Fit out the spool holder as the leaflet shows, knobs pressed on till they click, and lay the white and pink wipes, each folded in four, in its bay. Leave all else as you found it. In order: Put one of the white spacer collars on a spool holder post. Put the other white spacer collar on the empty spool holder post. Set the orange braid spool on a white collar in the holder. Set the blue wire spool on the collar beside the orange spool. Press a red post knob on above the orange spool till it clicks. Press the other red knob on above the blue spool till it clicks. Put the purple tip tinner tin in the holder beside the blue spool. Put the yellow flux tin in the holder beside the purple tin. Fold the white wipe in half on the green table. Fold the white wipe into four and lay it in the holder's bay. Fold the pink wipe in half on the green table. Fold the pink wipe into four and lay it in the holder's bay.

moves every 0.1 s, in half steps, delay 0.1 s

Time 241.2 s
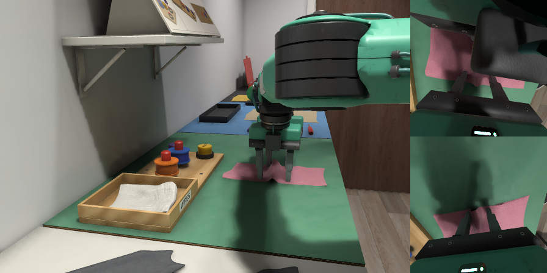C514 R547580475498599490596499471026e608512550 L541579454503599510596500471054e535507357

R498522502500500502490 L498520498500500502490
R498522502500500500490 L498520498500500502490
R498522502500500500490 L498520498500500500490
R498522502500500502492 L496520499500498500490
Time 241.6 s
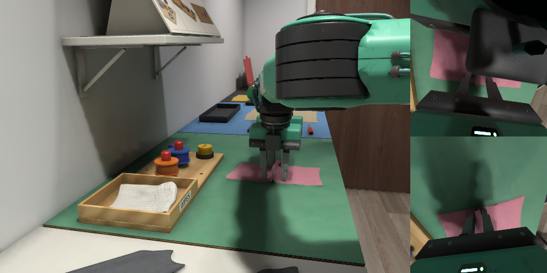C514 R546580475498599490596499471016e608512550 L541579454503599510595500470035e535507357

R498520502500500502492 L498518498500498502490
R500510500500500500494 L500508498500500502490e500498498
R500500500500500500494 L500498498500500500490e498490498
R500498500500500502494 L500496498502500500491
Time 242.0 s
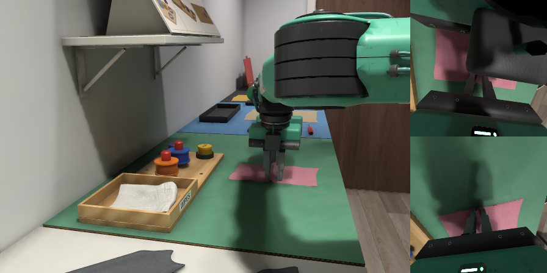C514 R546580475498599490596499471011e608512550 L541579454503600509596500471017e535507357

L502496498502500500492
L501498496500500502495
L501500496500500502495
L501500496500500500500
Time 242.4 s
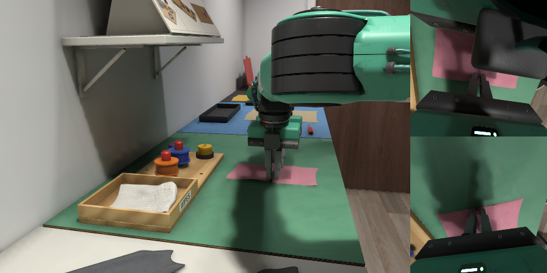C514 R546580475497599490596500471011e609512550 L541578454502599510596501471006e535506357

hold
hold
hold
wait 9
R502500498500500500517
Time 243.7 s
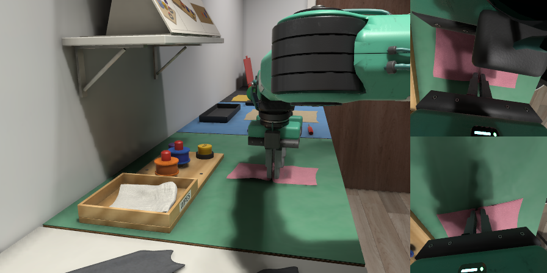C514 R546580475497599490596500471011e609512550 L541578454503599510596500471006e535506357

hold
hold
hold
R498500498
R496500500
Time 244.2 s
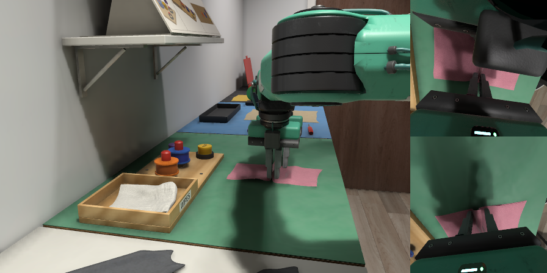C514 R546580475497599490596500471027e609512550 L541578454503599510596500471006e535506357

R494500501502500500490
R496500499502500500490
R500500498500500500490
R502500498500500500491
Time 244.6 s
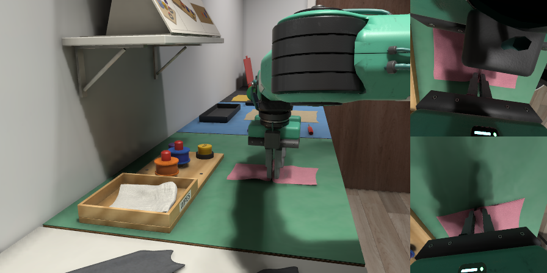C514 R545580475497599490596500471017e608512550 L541578454503599510596500471006e535506357

R500500498500500500492 L502504498
R500500498500500500494e498492500
R502500498500500502494e498494498
R502500498500500502495
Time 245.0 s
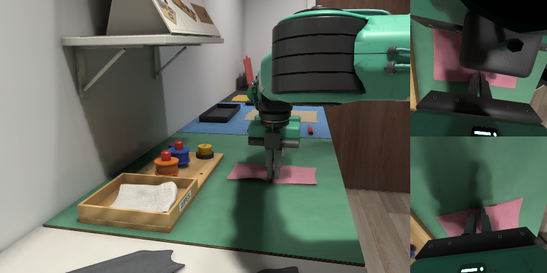C514 R545580475497599490596500471011e608511550 L541578454503599510596500471006e535506357

R502500498500500500495
R506500497500500500495
R508500497
hold
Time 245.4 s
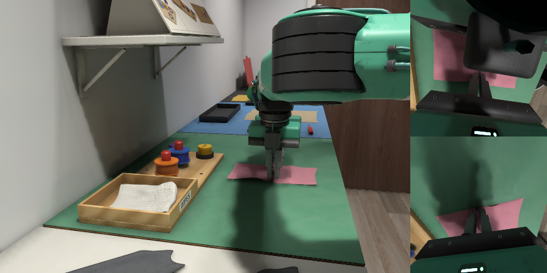C514 R545580475497599490596500471011e608511550 L541578454503599510596500471005e535505357

hold
hold
R502500498500500500517
hold
hold
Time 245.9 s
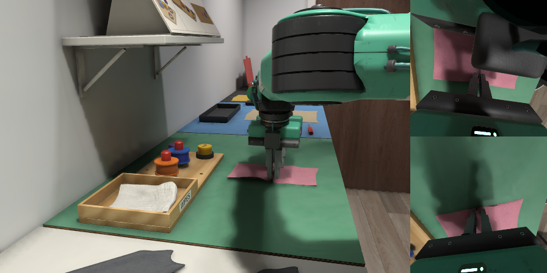C514 R546580475497599490596500471016e609511550 L541578454503599510596500471005e535505357

hold
R502500498
R508500497
R510500497500500500490
R506500497500500500490
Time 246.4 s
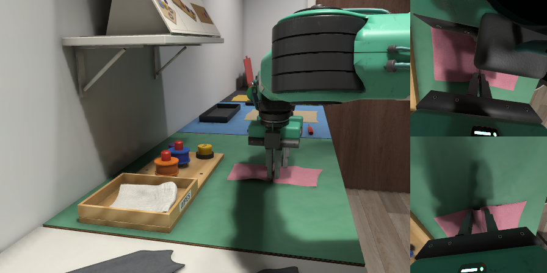C514 R547580475497599490596500471028e609511550 L541578454503599510596500471005e535505357

R502500498502500500490
R500500498502500500491
R500500498500500500493
R500500498500500500494
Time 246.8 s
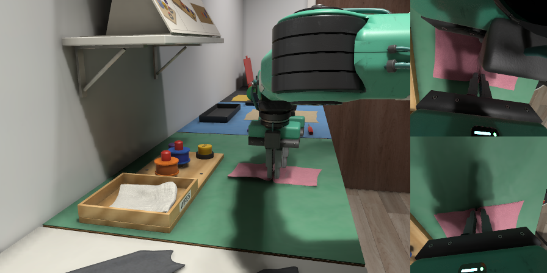C514 R547580475497599490596500471012e609511550 L541578454503599510596500471005e535505357

R498500498500500500494
R494500501500500500494
R494500501
hold
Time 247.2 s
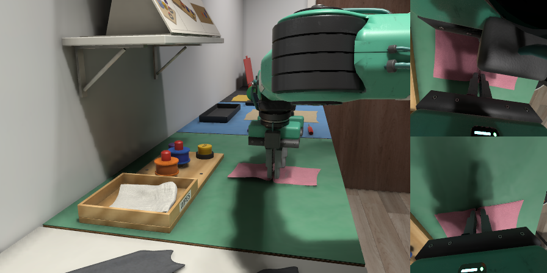C514 R547580475497599490596500471011e609511550 L541578454503599510596500471005e535505357

R498500498
hold
hold
hold
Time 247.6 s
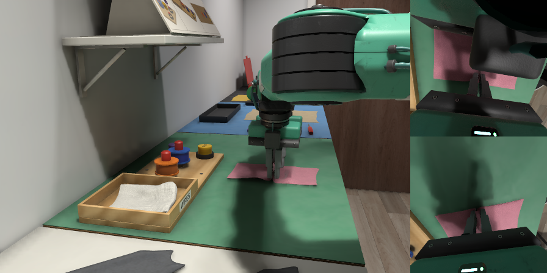C514 R546580475497599490596500471011e608511550 L541578454503599510596500471005e535505357

R502500498500500502521
hold
R500500498500500500500
hold
hold
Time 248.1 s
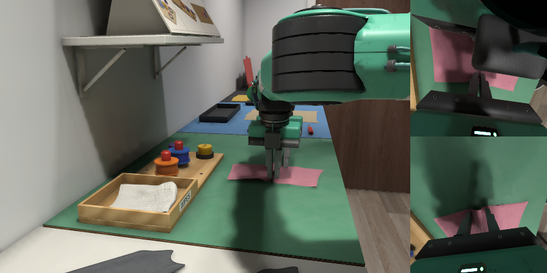C514 R546580475497599490596500471032e608511550 L541578454503599510596500471005e535505357

hold
R502490500
R502482498500500500508
R504482498
R506488497500500500513
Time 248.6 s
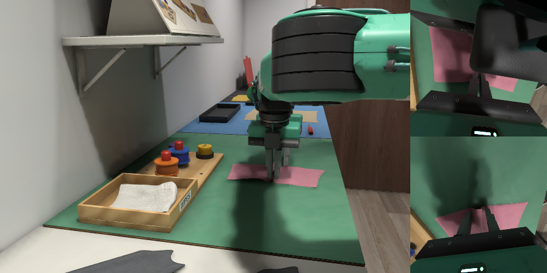C514 R546578475497599490596500471037e609511550 L541578454503599510596500471005e535505357

R508492497
R507496495
R505498495
hold
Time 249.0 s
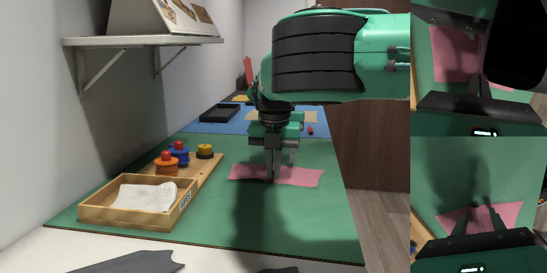C514 R547576475497599490596500471050e609510551 L541578454503599510596500471005e535505357

hold
R492500499500500500484
R486500498
R488508497
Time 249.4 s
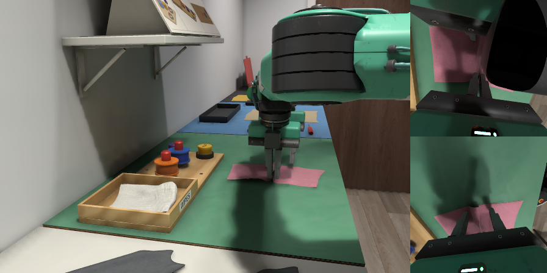C514 R547577475497599490596500471038e609510551 L541578454503599510596500471005e535505357

R496516499
R500524498
R502526498502500500466
R502522498502500500500
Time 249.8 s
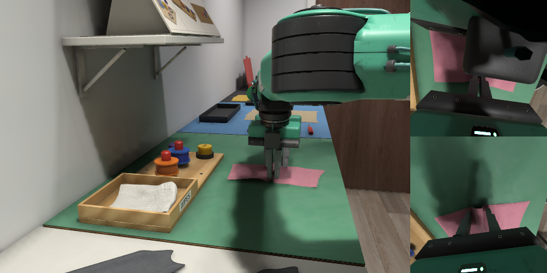C514 R545580475497599490596500471034e608512550 L541578454503599510596500471005e535505357

hold
R500522502500500500500
hold
hold
hold
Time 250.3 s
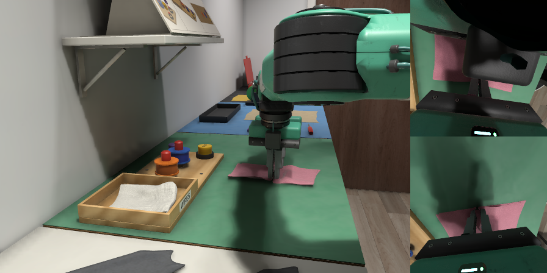C514 R545580474497599490596500471011e607512549 L541578454503599510596501471003e535506357

R504512501
R504504501
R504502500
R504502500
hold
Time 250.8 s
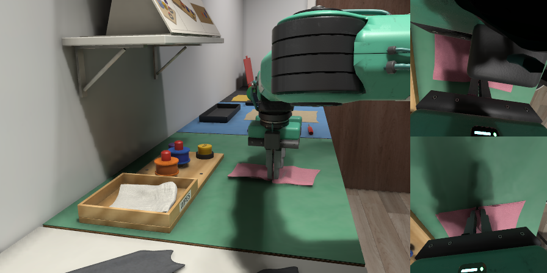C514 R546580474497599490596500471011e608512550 L541578454503599510596500471003e535506357

hold
hold
R504498500500500500527
R502494500
R500490498494500503500
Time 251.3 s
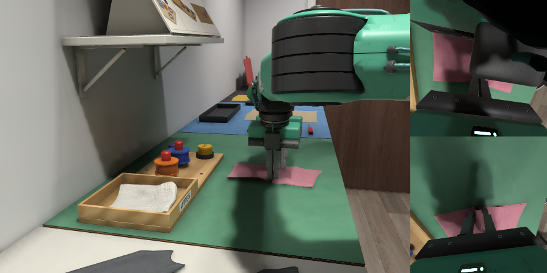C514 R546580474497599490596500471033e608512550 L541578454503599510596500471003e535506357

R499488492485500506500
R500490484479500507500
R497494478477500507500
R495496472479500507500e513514506
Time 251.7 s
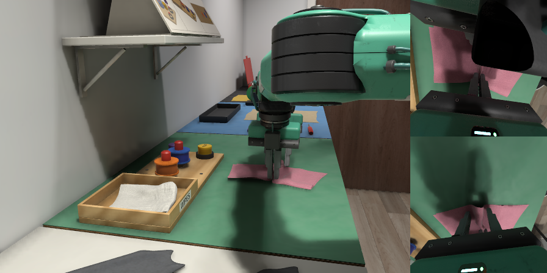C514 R545578472493597478596500471038e612513552 L541578454503599510596500471003e535506357

R495498474483500506500e506508503
R496498482488500503500
R499498492
hold
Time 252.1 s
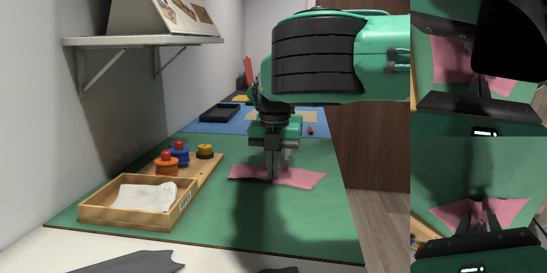C514 R544578468490594467596500471038e614515553 L541578454503599510596500471003e535506357

hold
R505502495500500500503
R507506495
R505516495
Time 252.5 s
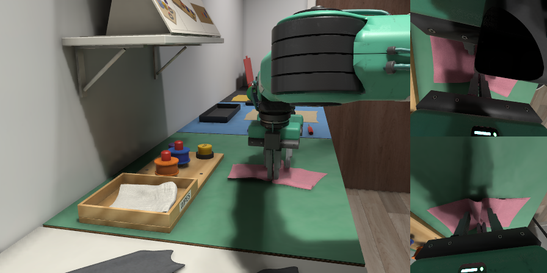C514 R545578468490594467596500471041e614516553 L541578454503599510596500471003e535506357

R502522498502500500460
R502518498
R502520498
R500520500500500500500
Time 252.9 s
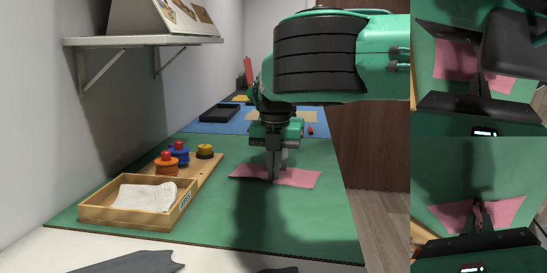C514 R545579467490594467596500471007e614516553 L541578454502599510596501471003e535506357

hold
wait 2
R500510500
R498502500
R498502500
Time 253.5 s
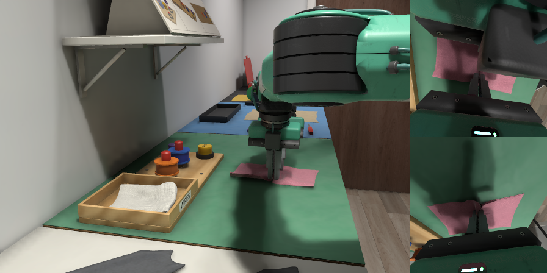C514 R545579468490594467596500471002e614517553 L541578454503599510596500471003e535506357

hold
hold
hold
R502480500 L502478498
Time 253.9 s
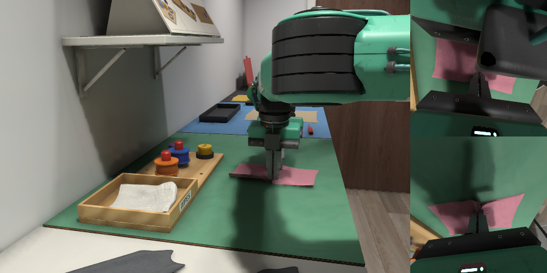C514 R544579468490594467596500471002e614517553 L541578454503599510596500471003e535506357

R502454500 L502454498
R502428498 L502428498
R502412498 L501412496
R502406498 L502408498e503450494
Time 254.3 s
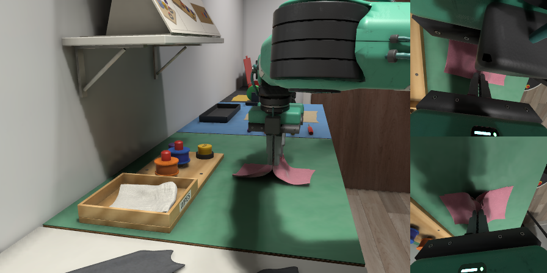C514 R544568468490594467596500471002e614513554 L541567454503599510596500471003e535502356

R504410498 L504412498
R504426498 L504426498
R502446498e496472497 L502446498
R500472498 L500472498
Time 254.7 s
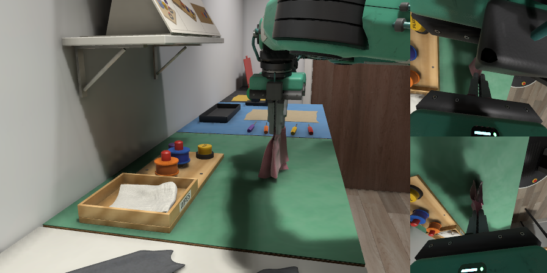C514 R545551468490594467596500471002e614506554 L541550454503599510596500471003e536492355

R502490498 L502490498
hold
hold
hold
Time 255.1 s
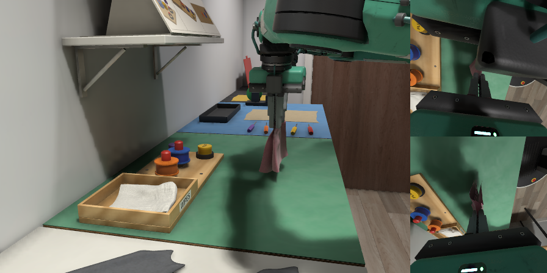C514 R545549468490594467596500471002e614503554 L541548454503599510596500471003e536490355

hold
hold
hold
hold
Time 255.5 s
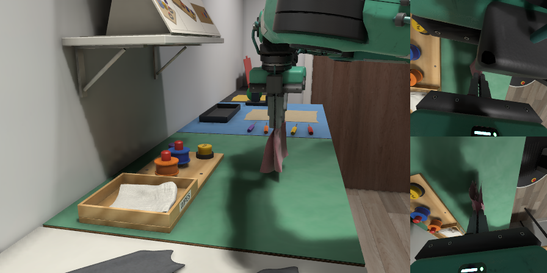C514 R545549468490594467596500471002e614503554 L541548454503599510596500471003e536490355

hold
hold
hold
hold
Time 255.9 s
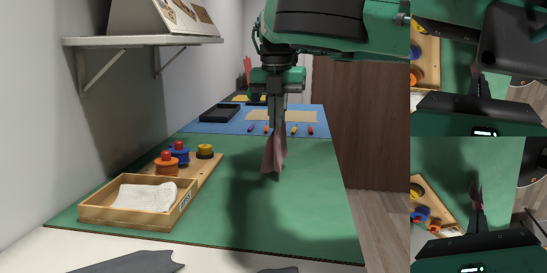C514 R545549468490594467596500471002e614503554 L541548454503599510596500471003e536490355

hold
hold
R483496478503500510500 L483496478503500510500
R464494456506498519500 L464494456506500519500
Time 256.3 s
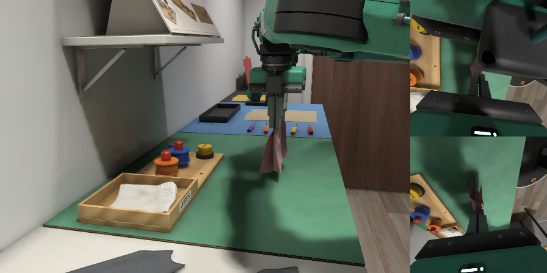C514 R544549468489594467596501470002e614503554 L541548454502599510596501471003e536490355

R450492436509498527500 L450492434507498527500
R440492425510498533500 L440492423510498531500e504484417
R436490421510498535500 L436490421510498535500e509482408
R436490421510500535500 L436488421508498535500e511492408
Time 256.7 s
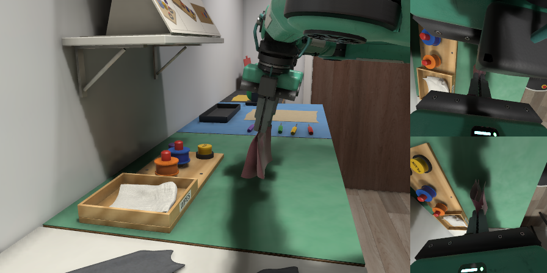C514 R532548454470592473594522473002e603502547 L529547439481597516593523473003e536487340

R436488421509500537500 L438486421508498535500e515498409
R434488421509498537500e438522437 L438488419508498535500e519504407
R434488421511498537500e437562431 L436488419508498535500e523508409
R434488423511500537500e440576425 L434488421510498535500e527510410
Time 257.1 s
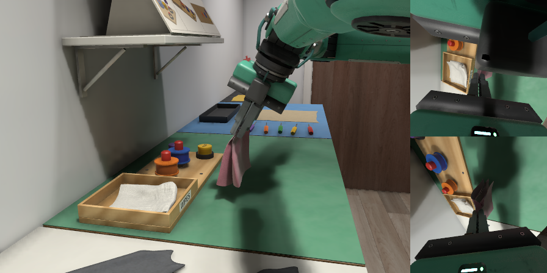C514 R518545437448583479585547477002e589502534 L515544422456587522584548476003e539486320

R425488429511500537500e449566426 L427486428510498535500
R416486438509500537500e456564423 L420486437508498535500
R406488455508500533500e467572427 L408488455508500533500
R396492476508500529500e477556440 L398492474508500529500
